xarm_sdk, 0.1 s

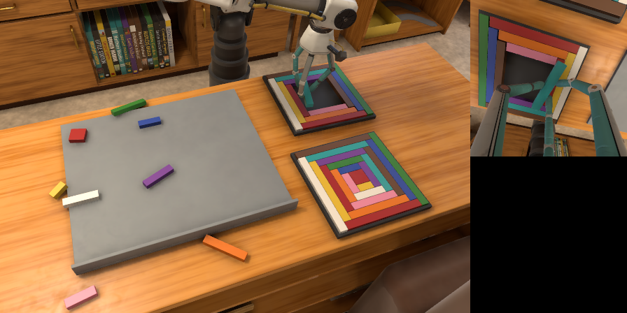R 433 69 68, -5 1 -100, -26 -97 1, 28, tips 0 -17 200, 20 11 200, -19 12 200. Base. Camera 1135 -414 776, -58 24 -78, 33 94 4
arm.set_servo_cartesian([432.9, 69.3, 67.7, 179.6, 3.0, -15.2])
arm.set_gripper_position(137)
arm.move_thumb(0.0, -16.5, 200.2)
arm.move_index(19.6, 11.3, 199.6)
arm.move_middle(-18.8, 11.9, 200.2)
base.move(0.0, 0.0, 0.0)

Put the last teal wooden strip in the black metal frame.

arm.set_servo_cartesian([420.2, 132.7, 62.2, 180.1, 3.4, -4.9])
arm.set_gripper_position(66)
arm.move_thumb(0.0, -7.6, 197.6)
arm.move_index(18.9, 5.0, 198.7)
arm.move_middle(-17.8, 5.1, 199.5)
base.move(0.0, -0.2, 0.0)
